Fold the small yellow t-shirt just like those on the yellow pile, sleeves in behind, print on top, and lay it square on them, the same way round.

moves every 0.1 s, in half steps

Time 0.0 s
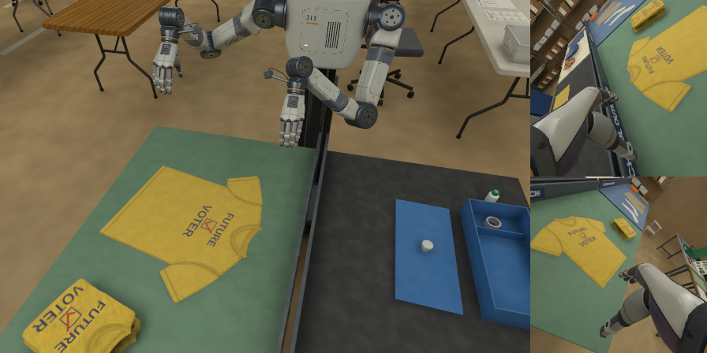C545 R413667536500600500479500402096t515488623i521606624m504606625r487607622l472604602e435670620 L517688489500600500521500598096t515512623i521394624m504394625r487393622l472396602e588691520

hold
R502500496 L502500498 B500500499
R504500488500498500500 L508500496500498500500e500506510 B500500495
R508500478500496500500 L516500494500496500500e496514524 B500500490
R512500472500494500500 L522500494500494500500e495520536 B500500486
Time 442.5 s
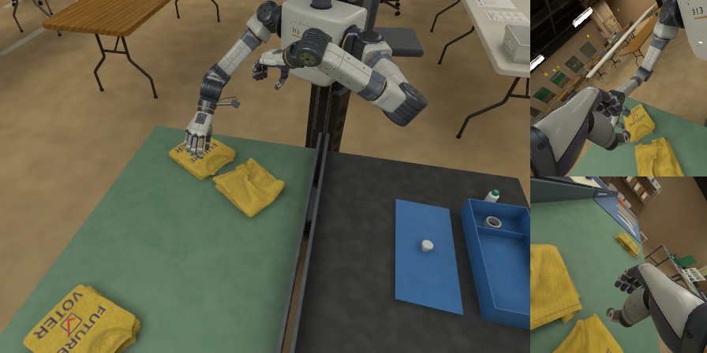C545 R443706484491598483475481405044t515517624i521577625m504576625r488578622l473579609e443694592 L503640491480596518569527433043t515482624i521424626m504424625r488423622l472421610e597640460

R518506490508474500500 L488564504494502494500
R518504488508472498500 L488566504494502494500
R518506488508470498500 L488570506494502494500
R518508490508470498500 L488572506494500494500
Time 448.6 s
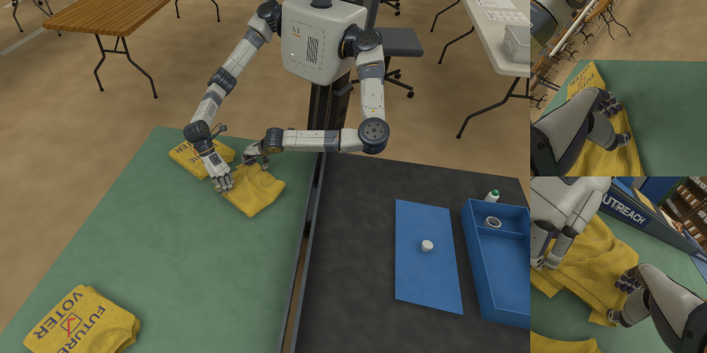C545 R459737474500600500569500428044t515517624i521576626m504576625r488577622l473579609e452686569 L491737501500600500569500428045t515483624i521423625m504423625r488423622l472421610e585676468

R496494498 L500492498
R498486498 L498482498
R500476500i500501499m500501500 L498476500
R500470500 L498472498m500501500
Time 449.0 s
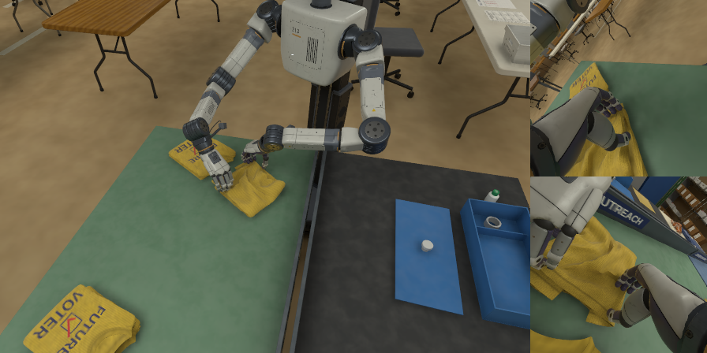C545 R458735474500600500569500427046t515517624i521577626m504578626r488578622l473579609e452685570 L491734500500600500569500428046t515483624i521423625m504422626r488423622l472421610e585674468

R500472500i500500499m500499499 L498474498
R500478500 L498478498
R500486500i500499500 L498484500
hold
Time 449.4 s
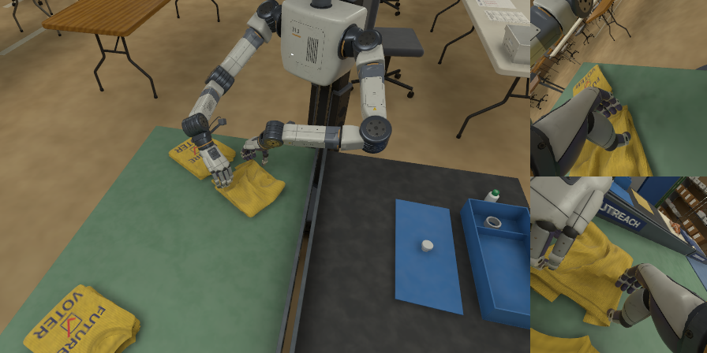C545 R458730474500600500569500427045t515517624i521577625m504577625r488578622l473579609e450684570 L491730500500600500569500428045t515483624i521423625m504423626r488423622l472421610e585673467

hold
hold
R500502502 L496506498
R500506506 L490510494
R500512510 L482516492
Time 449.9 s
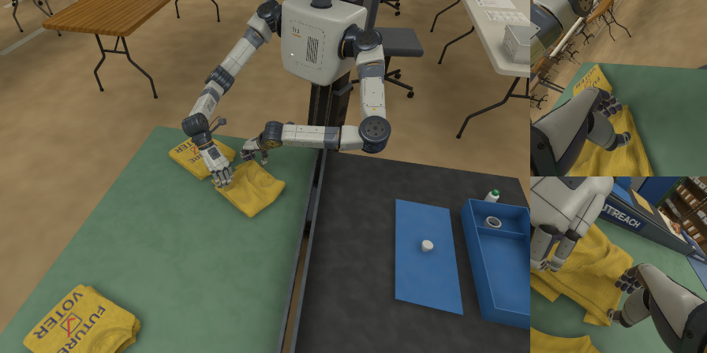C545 R458730474500600500569500427045t515517624i521576625m504577625r488578622l473579609e450685570 L490730500500600500569500428045t515483624i521423625m504423626r488423622l472421610e584673467

R500516512 L478518490
R498516512 L480518492
R498512508 L486514492
R500508504 L492510496
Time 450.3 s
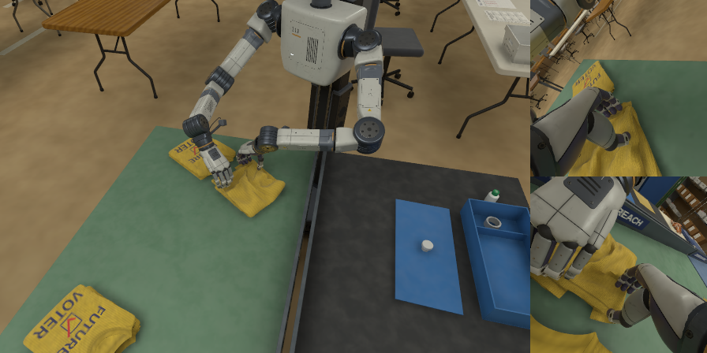C545 R458733477500600500569500427045t515517624i521576625m504577625r488578622l473579609e450686572 L487734498500600500569500428045t515483624i521423625m504423626r488423622l472421610e581675468

R500508502 L498508498
R500512500 L500512500
R500516500 L500516500
R500516500 L500516500
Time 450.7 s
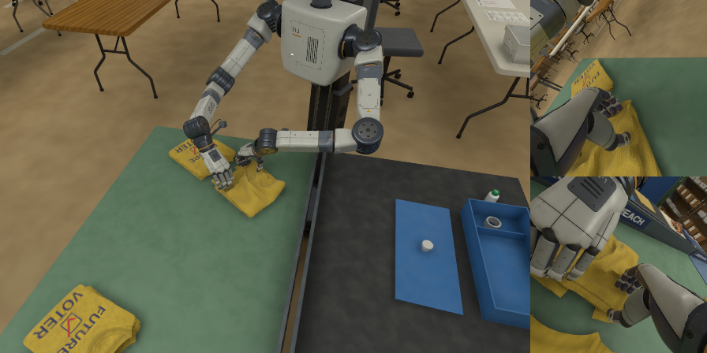C545 R458735477500600500569500427045t515517624i521576625m504577625r488578622l473579609e451687572 L486736498500600500569500428045t515483624i521423625m504423626r488423622l472421610e580676469

R500512500 L500512500
R502506498
R504502496 Li500500501
R504502494
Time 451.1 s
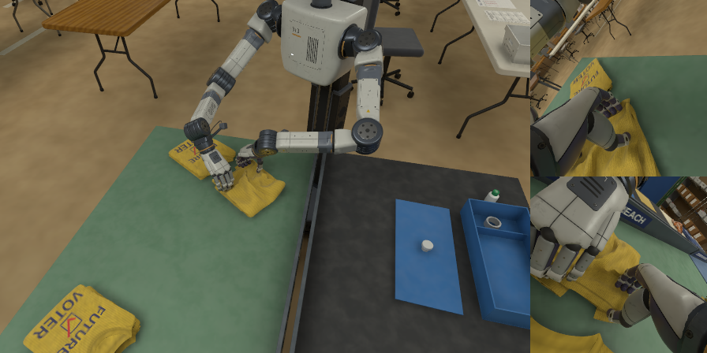C545 R458737477500600500569500427045t514517624i521576625m504577625r488578622l473579609e451688572 L486737498500600500569500428045t515484624i521424625m504423625r488423622l472421610e580676469

R506502492t501500500
R508502490 L502504500t500499501
R508502492
R506502494
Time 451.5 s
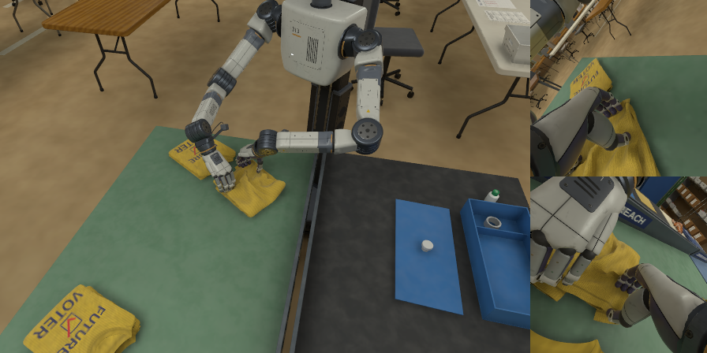C545 R460737475500600500569500427044t515516624i521576625m504576625r488578622l473579609e452687571 L486737498500600500569500428045t515484625i521424626m504423625r488423622l472421610e580676469

R504502494i500501501
Rm501501501 L500506498
R502506498i501502501
R500508500 Lt501499499i499499499
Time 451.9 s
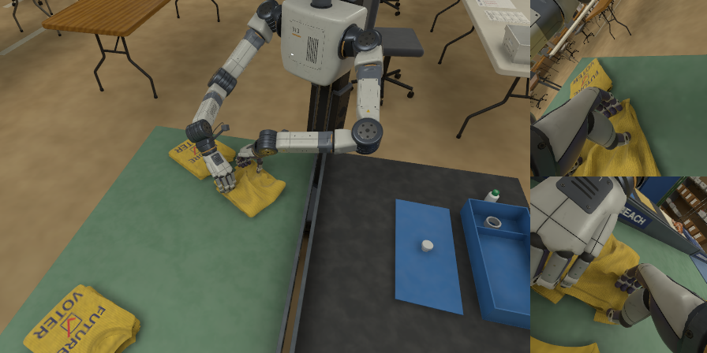C545 R460737475500600500569500427044t515516624i521576626m504576625r488578622l473579609e453687570 L486737498500600500569500428045t515483625i521424626m504423625r488423622l472421610e580676469

R500508500m500501500
Ri500502500
Lm501500499
hold
Rm499502501 Lt500499500i501500501
hold
Rt500505500i500495500m500496500r500495500l500496500 Lt500495500i501504500m499504500r500506500l500504500
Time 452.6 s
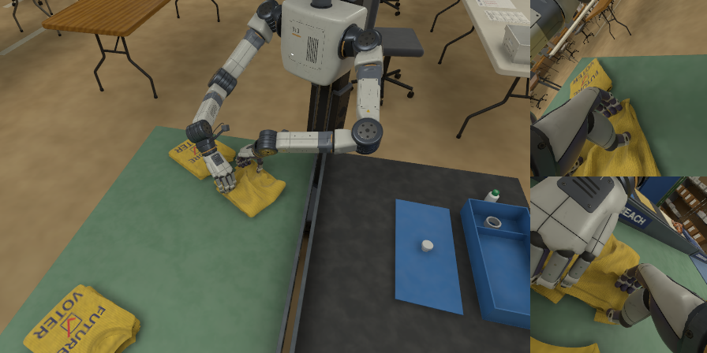C545 R460737475500600500569500427044t515516624i521576626m504576625r488578622l473579609e453687570 L486737498500600500569500428045t515483624i521423626m505423624r488423622l472421610e580676469

Ri500494500m500495500 Li500505500m499503501
Ri500494500m500495500r500495500l500496500 Li500505500m499504501r500506500
Rt500504500i500494500m500495500r500495500l500496500 Lt500496500i500505500m500504500r500506500l500504500
Rt500504500i500493500m500495500r500495500l500496500 Lt500496500i500505500m500505500r500506500l500504500
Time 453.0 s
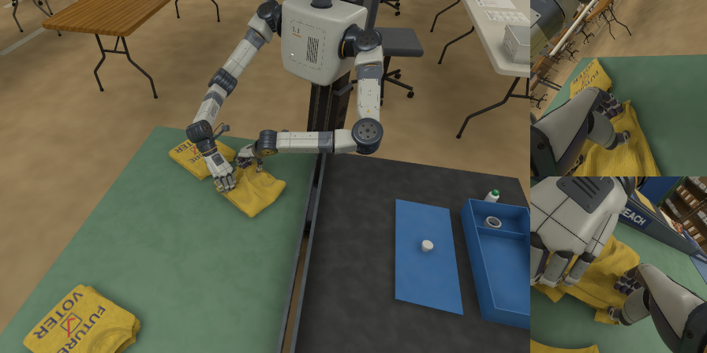C545 R461737474500600499569500427034t515521624i521571626m504571625r488572622l473575609e453687570 L486737498500600500569500428038t515481624i521428626m504427625r488430622l472425610e580676469

Rt500504500i500493499m500495500r500495500l500496500 Lt500496500i500506500m500505500r500506499l500504500
Rt500504500i500493499m500495500r500495500l500496500 Lt500495500i500505500m500504500r500506499l500505500
Rt500504500i500493499m500496500r500495500l500495500 Lt500495500i500506500m500505500r500506500l500505500
Rt500505500i500495500m500495500r500495500l500495500 Lt500495500i500506500m500505500l500506500
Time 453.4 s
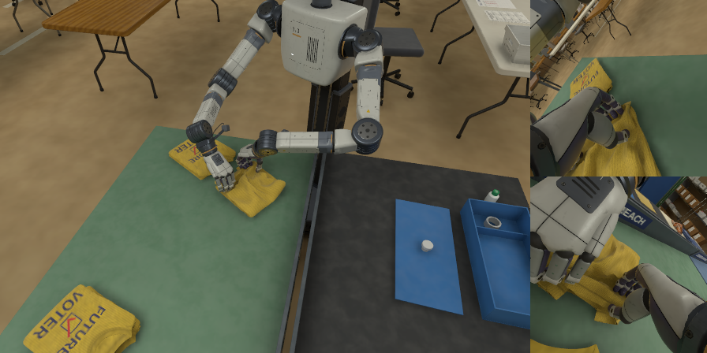C545 R461737474500600500569500427023t515525625i521563625m504564625r488565622l473568609e453687570 L486737498500600500569500428029t515478625i521434626m504433625r488438622l472432610e580676469

Rt500505500i500495500m500496500r500495500l500495500 Lt500494500i500507500m500505500r500505500l501506500
Rt500506500i500495500m500495500r500495500l500495500 Lt500493500i500507500m500505500r500506500l501506500
Rt500506500i500494500m500495500r500494500l500495500 Lt500493500i500508499m500505500r500506500l500506500
Rt500506499i500493499m500495500r500494500l500495500 Lt500492499i500509499m500505500r500506500l500506500
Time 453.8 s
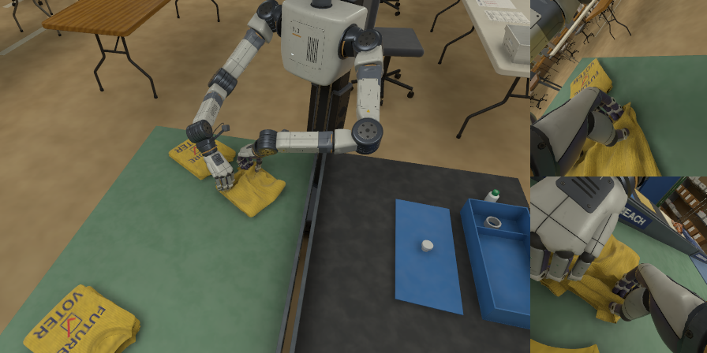C545 R461737474500600499569500427014t515530625i521560626m504559625r488558622l472562609e453687570 L486737498500600500569500428021t515475625i521440626m504438626r488444622l472439610e580676469

Rt500507499i500492499m500495500r500494500l500494500 Lt500496499i500509499m500506500r500506499l500506500
Ri500492499m500495500r500494500l500494500 Li500508499m500506499r500506499l500506500
Rt500506500m500495500r500494500l500494500 Li500508498m500506499r500506499l500506500
Rt500506500i500493499m500494500r500494499l500494500 Li500508498m500506499r500505500l500506500
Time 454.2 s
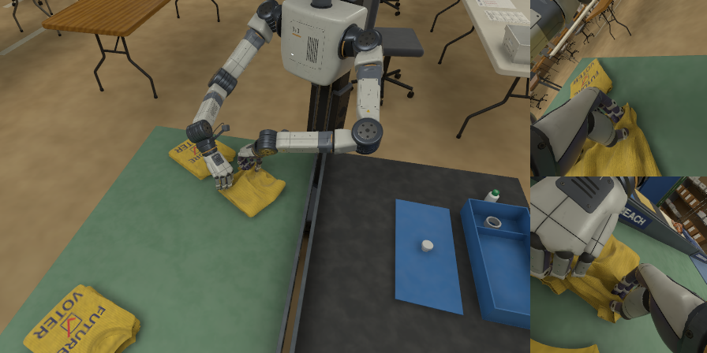C545 R461737474500600500569500427007t515532625i521555626m504556626r487552622l472556610e453687570 L486737498500600500569500428015t514475625i522446626m504443625r488449622l472446610e580676469

Rt500502499i500492498m500494499r500495499l500494500 Lm500505500r500504500l500505499
Rm500493499l500495500 Li499505499m500505500
Rt500507499i499496499m500498499 Li499504499m500506500
Rt501523493i498490496m501495497 L502506498m500507500
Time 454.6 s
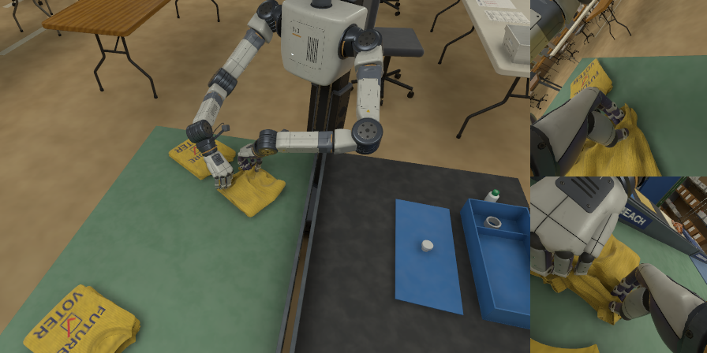C545 R461737474500600500569500427005t515531626i521551626m504552626r487548621l472549610e453687570 L486737498500600500569500428011t514476625i521451625m503448627r487453622l472451609e580676469

Rt504538485i497483492m501492495 Lt501490499m501503499
Rt506545475i497476487m501488493 Lt503475494i499510496m501506496
Ri497476488 Lt505462486i498517492m501510494
Rt505544476 Lt506455478i497522488m501514492
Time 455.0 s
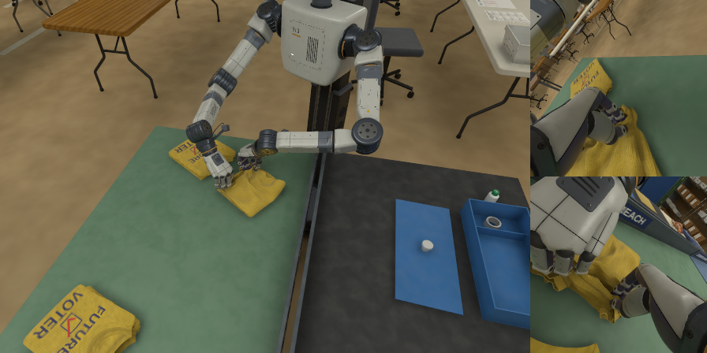C545 R461737475500600500569500427001t516535625i522551626m504552625r487548622l472549610e453687570 L486737498500600500569500428003t515470625i521453625m504450626r487453622l472451609e580676469

hold
Ri497475487 Li497522488
Lt506458478m501514493
Rm501488493 Lm500514493
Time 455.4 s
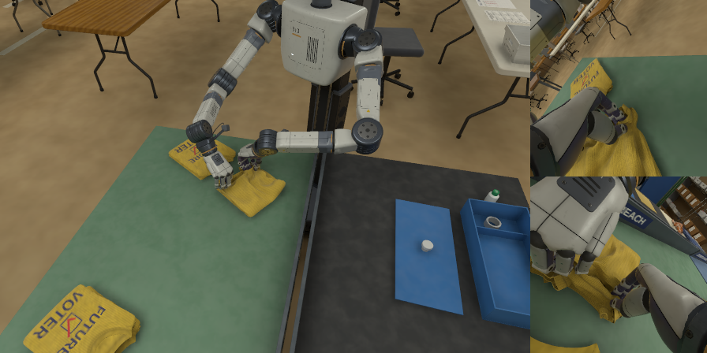C545 R461737475500600500569500427001t515536625i521551626m504552625r487548622l472549610e453687570 L486737498500600500569500428001t514468624i521453625m503450626r487453622l472451609e580676469

Lt506457478m501515493
hold
hold
Lt506456478
Lm502514492
hold
Lt506456477
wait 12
R500502498 L502504498
R500498498 L502500498
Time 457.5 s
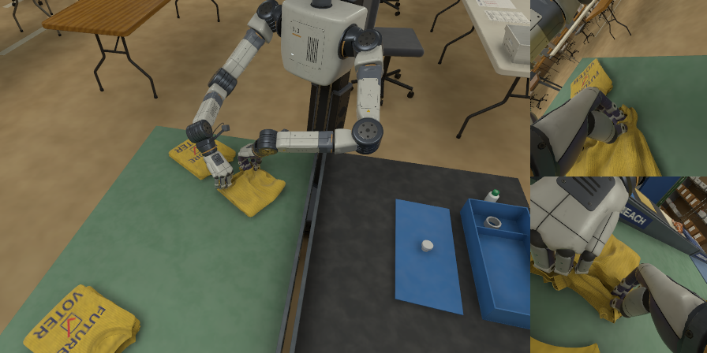C545 R461737475500600500569500427001t516536625i521551626m505552625r487548622l472549610e453687570 L486737498500600500569500428001t515467625i521452625m504450627r487453622l472451609e580676469

R500492498 L502494498e500490494
R502486498e492492500 L502490498
R502480496e490488498 L504482498
R502476496 L504476496
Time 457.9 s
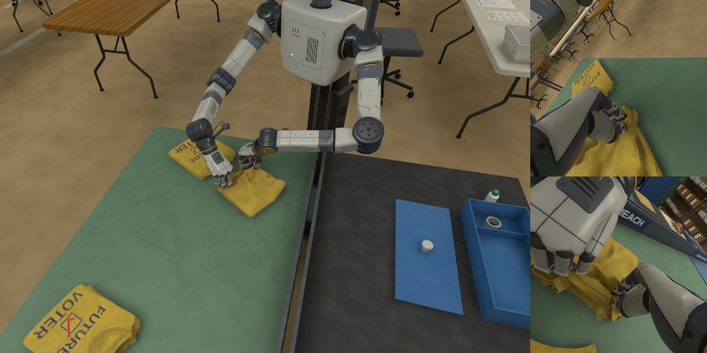C545 R461735474500600500569500427001t516536625i521551626m505552625r487548622l472549610e452686570 L486735497500600500569500428001t515467625i521452625m504450627r487453622l472451609e580674468

R504472496 L504472496
R504470496 L502470496
R504468496 L502466496
R504466496 L504464496
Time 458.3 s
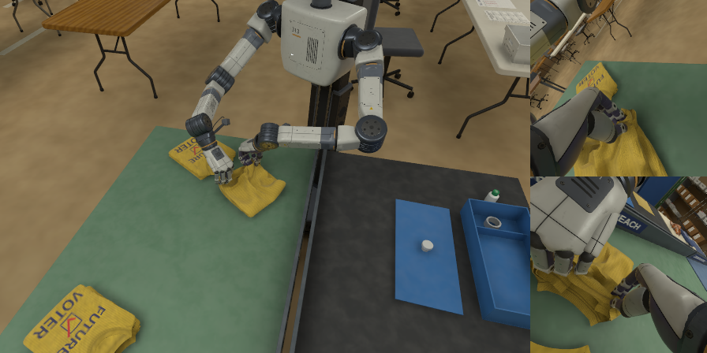C545 R462729473500600500569500427001t516536625i521551626m505552625r487548622l472549610e450684569 L487728496500600500569500428001t515467625i521452625m504450627r487453622l472451609e582672467

R504464494 L504464496
R504466496 L504468496
R504470496 L504472496
R504476496 L504474496
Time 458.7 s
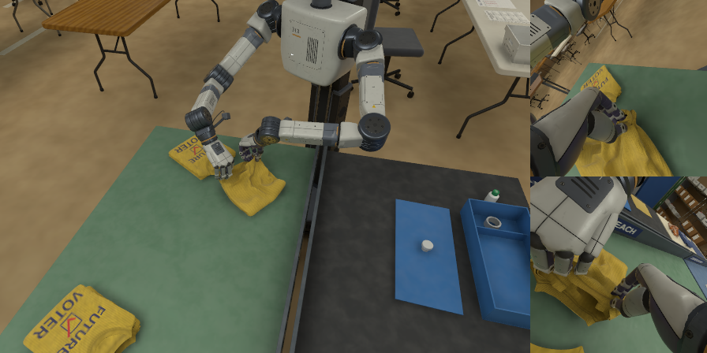C545 R463722472500600500569500427001t516536625i521551626m505552625r487548622l472549610e450682568 L488722496500600500569500428001t515467625i521452625m504450627r487453622l472451609e583669465

R504478496 L502478498
R502482498 L502484498
R502486498 L502486498
R500490498 L502488498
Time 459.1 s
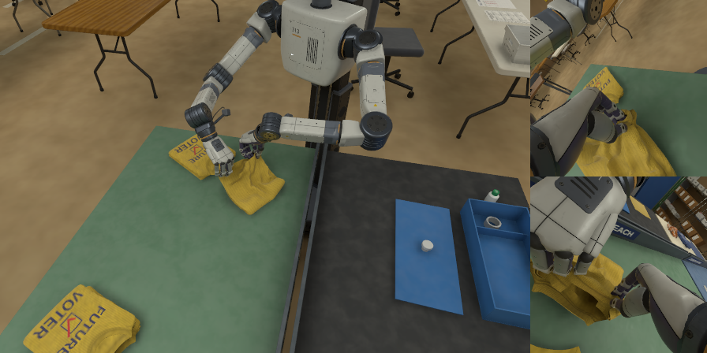C545 R463718472500600500569500427001t516536625i521551626m505552625r487548622l472549610e449680567 L488718495500600500569500428001t515467625i521452625m504450627r487453622l472451609e583667465

L500494500
R500498500
hold
hold
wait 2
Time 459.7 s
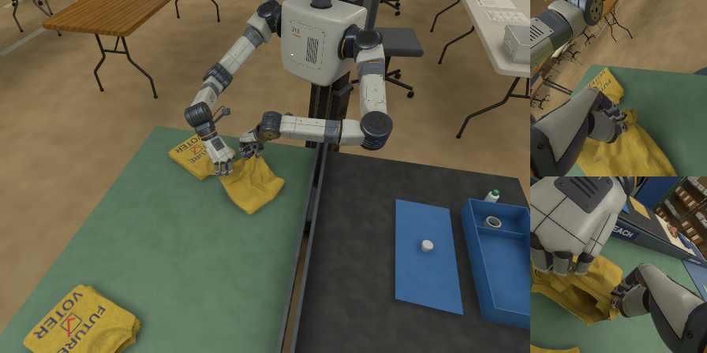C545 R463717472500600500569500427001t516536625i521551626m505552625r487548622l472549610e449680567 L488717495500600500569500428001t515467625i521452625m504450627r487453622l472451609e583667465

R502496498 L502494498
R506492496 L506490494
R508488492 L508486492
R508486492 L508486492
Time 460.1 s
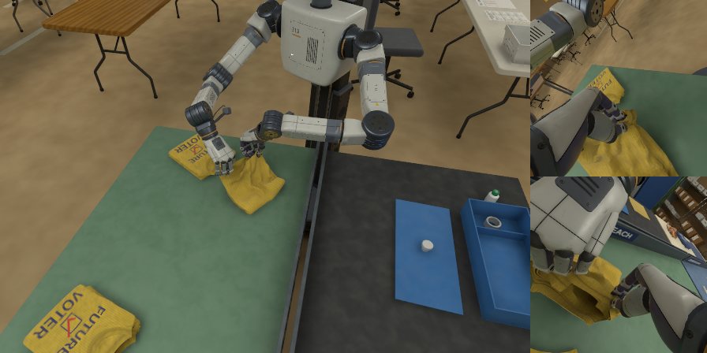C545 R464716471500600500569500427001t516536625i521551626m505552625r487548622l472549610e449679566 L489716494500600500569500428001t515467625i521452625m504450627r487453622l472451609e584666464

R508482490 L508484492
R510480490 L510482490
R510478490 L510478490
R510476490 L512474488
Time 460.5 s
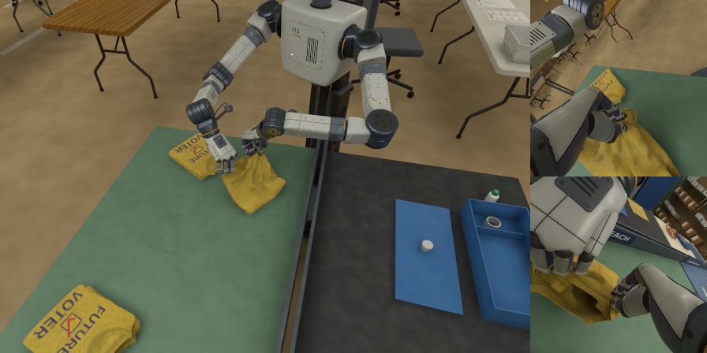C545 R466712469500600500569500427001t516536625i521551626m505552625r487548622l472549610e450677564 L491712492500600500569500428001t515467625i521452625m504450627r487453622l472451609e586665464

R510472488 L512470488e510480494
R512468488 L510468488e508480494
R512466490 L508468492e508480494
R508466492 L508466492
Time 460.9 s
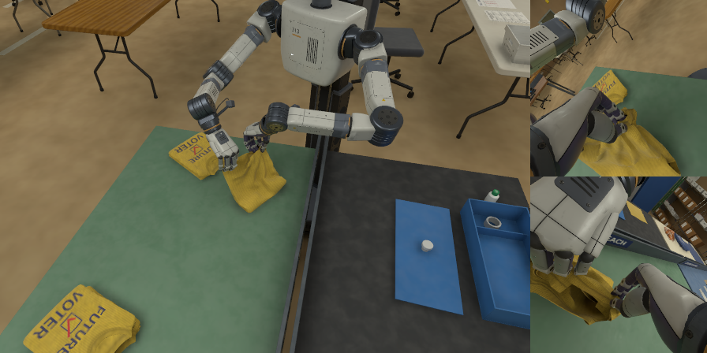C545 R468706467500600500569500427001t516536625i521551626m505552625r487548622l472549610e451674561 L493706490500600500569500428001t515467625i521452625m504450627r487453622l472451609e588661462

R504464494 L506464494
R504464496 L504464496
R502464498502498502500 L500464500502500502500
R500464500504498504500 L498466502504498504500
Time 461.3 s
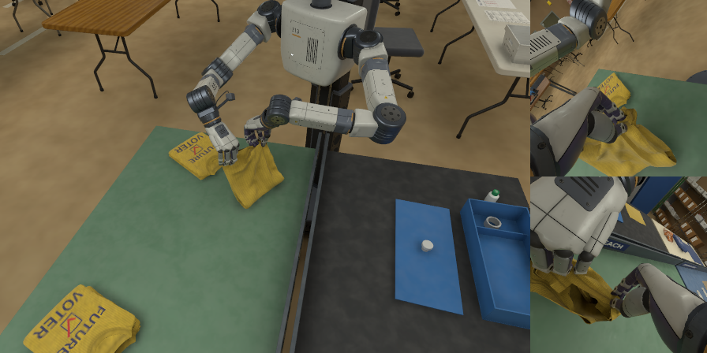C545 R469697466499600501569501428001t516536625i521551626m505552625r487548622l472549610e451670559 L494697489499600501569502428001t515467625i521452625m504450627r487453622l472451609e589658462

R498468504504498504500 L496468504504498504500
R496468506504498504500 L494468506504498504500
R492470508504498504500 L492470510
R490474508 L490474510504498502500
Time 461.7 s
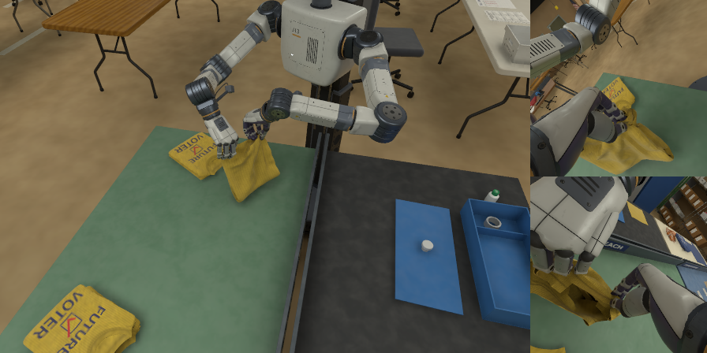C545 R468692467496600503570505429001t516536625i521551626m505552625r487548622l472549610e450666558 L493692491497600503570505429000t515466624i521452625m503450627r487453622l472451609e589656461

R490478508504498502500 L490478510504498502500
R492480508504498502500 L490480510504498504500
R494482508 L490484510
R492484508502500502500 L492486510
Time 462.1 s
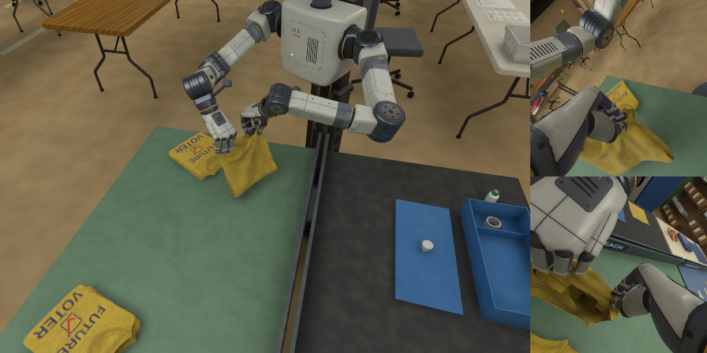C545 R466687469495600505570507429001t516536625i521551626m505552625r487548622l472549610e449664558 L490687493494600506571508430000t515466624i521452625m503449627r487453622l472451609e587656461

R492488508502498502500 L492488510502500502500
R492490508502498502500 L492488508
R494492506 L492490508
R494490506502500502500 L494492506
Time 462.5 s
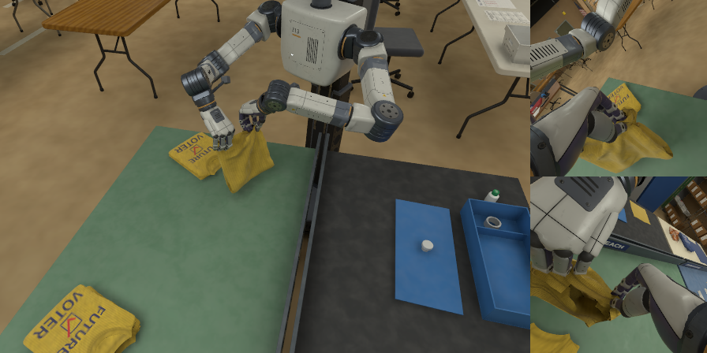C545 R465685470494600506571509430001t516536625i521551626m505552625r487548622l472549610e448662558 L489685494494600507571509430000t515466624i521452625m503449627r487453622l472451609e586655461

L496496504
hold
hold
hold
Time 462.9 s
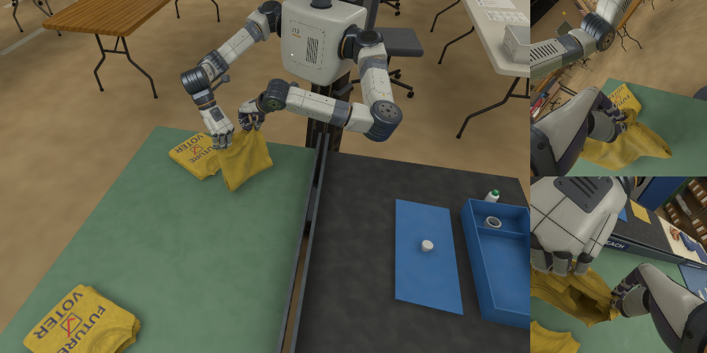C545 R464685471493600507571510430001t516536625i521551626m505552625r487548622l472549610e447662558 L488685495494600507571509430000t515465624i521452625m503450627r487453622l472451609e585655461

hold
hold
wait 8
B500500497
B500500484
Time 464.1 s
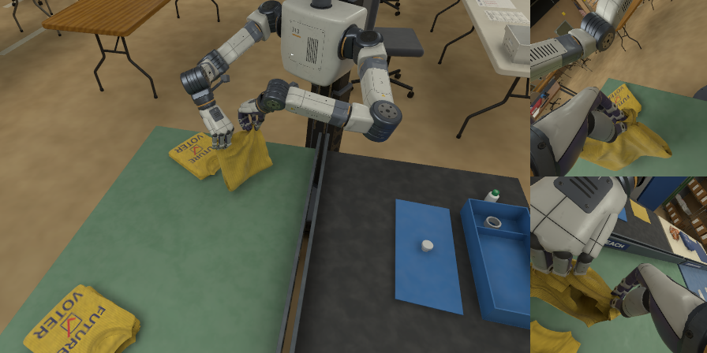C545 R464685471493600507571510430001t516536625i521551626m505552625r487548622l472549610e447662558 L488685495494600507570509429000t515465624i521452625m504450627r487453622l472451609e585655461

B500500468
B500500457
L496500504500498500500 B500500458
B500500470
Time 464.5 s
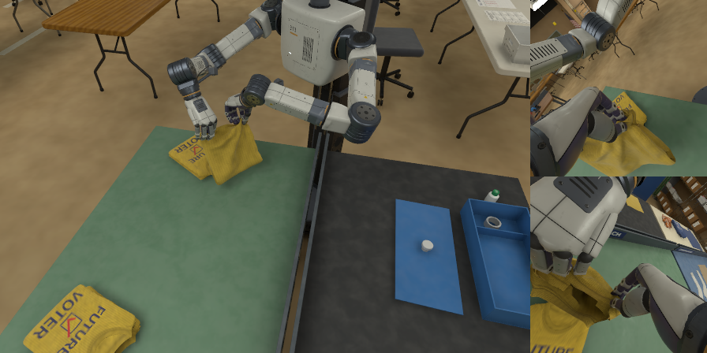C545 R448685484494600508561509422001t515536625i521551626m505552625r487548622l472549610e444662571 L476685505495600507562509422000t515465624i521452625m504450627r487453622l472451609e570655459

hold
hold
hold
hold
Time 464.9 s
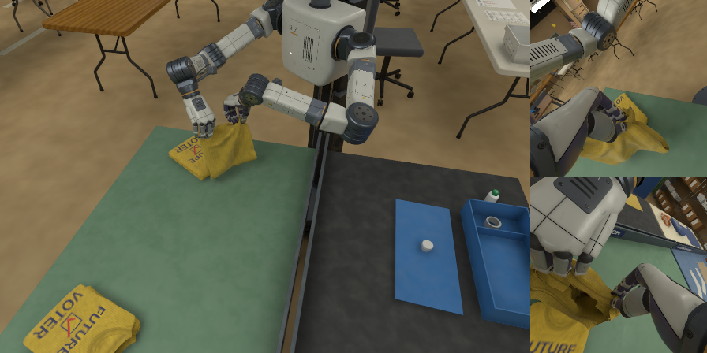C545 R449685484494600508561510421001t515536625i521551626m505552625r487548622l472549610e444662573 L476685505494600508561510421000t515465624i521452625m504450627r487453622l472451609e567655458

L498500502
hold
hold
hold
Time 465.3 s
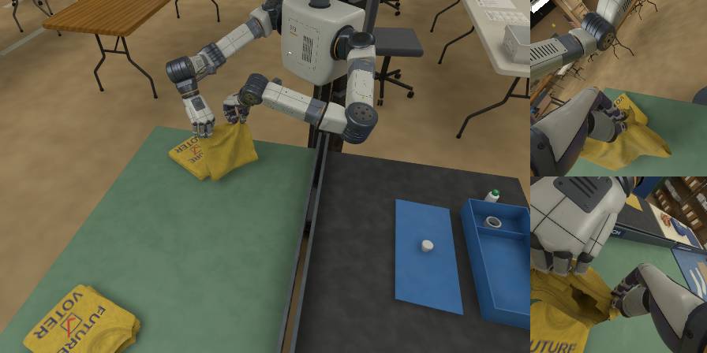C545 R448685484494600508561510421001t515536625i521551626m505552625r487548622l472549610e444662573 L476685505494600508561509421000t515465624i521452625m504450627r487453622l472451609e567655458

hold
hold
hold
hold
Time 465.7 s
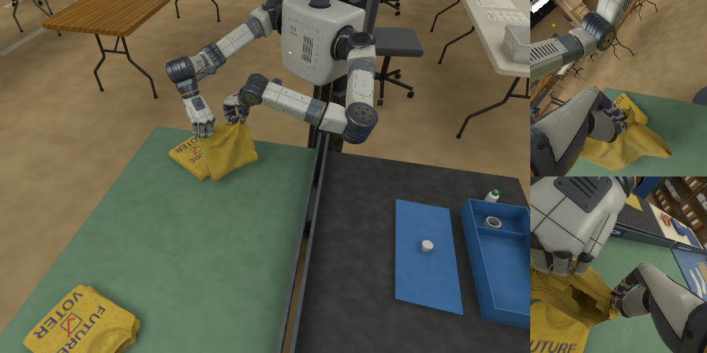C545 R448685484494600508561510421001t515536625i521551626m505552625r487548622l472549610e444662573 L476685505494600508561509421000t515465624i521452625m504451627r487453622l472451609e567655458

hold
hold
hold
hold
hold
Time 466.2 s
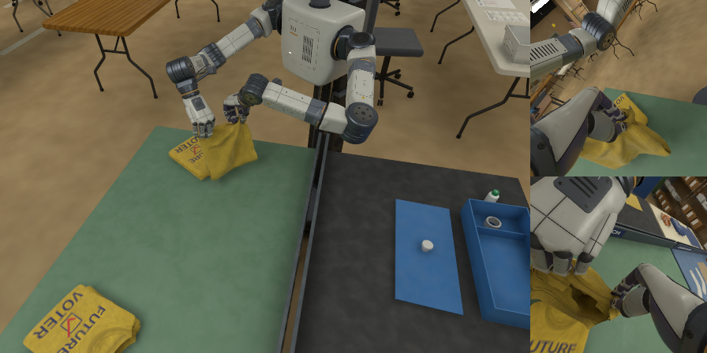C545 R448685484494600508561510421001t515536625i521551626m505552625r487548622l472549610e444662573 L476685505494600508561509421000t515465624i521452625m504451627r487453622l472451609e567655458

hold
R496498502 L496498504
R492498506502498502500 L490498508502498502500
R488496508 L486496510
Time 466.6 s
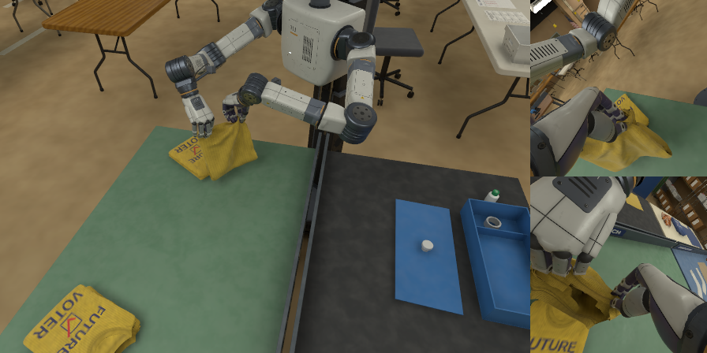C545 R447684485493599509561511422001t515536625i521551626m505552625r487548622l472549610e443661573 L474684506494599508562510422000t515465624i521452625m504451627r487453622l472451609e566655459

R486496508502496504500 L486496510502496504500
R486496508502496504500 L484494510
R486494510502496504500 L484496512502496504500
R482494510502496504500 L480494514502496504500
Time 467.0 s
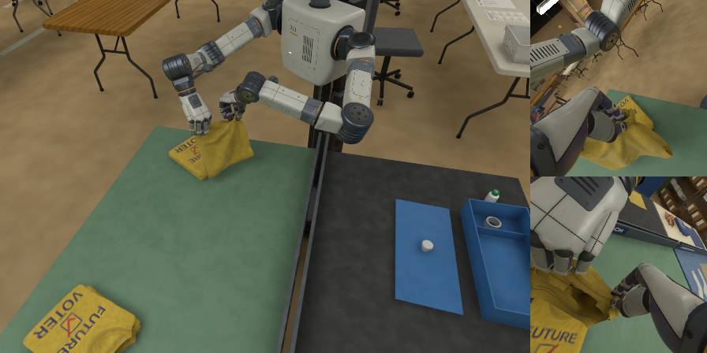C545 R444683487491599510563513424001t515536625i521551626m505552625r487548622l472549610e442660574 L471684509491599509563513424000t515465624i521452625m504451627r487453622l472451609e564656459

R480494512504496504500 L478494516504496504500
R478494514504496504500 L474494516504496504500
R474494516504496506500 L472494518504496506500
R472494518504494506500 L470494522504494506500
